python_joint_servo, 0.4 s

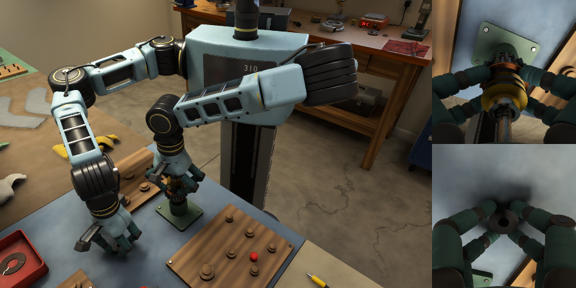R joints 86 38 -97 88 -93 80 -39, 516 -170 874, 0 0 -100, -1 -100 0, 15, tips 19 -16 130, 19 15 129, -19 12 128, -19 -13 128. L joints 115 -1 -112 94 -65 68 -5, 374 -81 950, 0 0 -100, -1 -100 0, 26, tips 19 22 108, 19 -21 108, -19 -22 108, -19 23 108. Torso joints 681. Base. Camera 794 169 1467, -75 -26 -61, -32 95 0
right.servo_j([1.496, 0.667, -1.693, 1.545, -1.627, 1.400, -0.672])
right.gripper.move(0.015)
right.move_thumb(0.019, -0.016, 0.130)
right.move_index(0.019, 0.015, 0.129)
right.move_middle(-0.019, 0.012, 0.128)
right.move_ring(-0.019, -0.013, 0.128)
left.servo_j([2.003, -0.023, -1.952, 1.642, -1.137, 1.183, -0.089])
left.gripper.move(0.026)
left.move_thumb(0.019, 0.022, 0.108)
left.move_index(0.019, -0.021, 0.108)
left.move_middle(-0.019, -0.022, 0.108)
left.move_ring(-0.019, 0.023, 0.108)
torso.move(0.681)
base.move(0.000, 0.000, 0.000)

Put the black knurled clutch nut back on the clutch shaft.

right.servo_j([1.513, 0.673, -1.684, 1.558, -1.614, 1.419, -0.688])
right.gripper.move(0.000)
right.move_thumb(0.018, -0.010, 0.128)
right.move_index(0.019, 0.005, 0.127)
right.move_middle(-0.019, 0.005, 0.126)
right.move_ring(-0.019, -0.005, 0.126)
left.servo_j([2.059, 0.002, -1.884, 1.632, -1.082, 1.265, -0.111])
left.gripper.move(0.030)
left.move_thumb(0.019, 0.023, 0.108)
left.move_index(0.019, -0.022, 0.108)
left.move_middle(-0.019, -0.023, 0.108)
left.move_ring(-0.019, 0.024, 0.109)
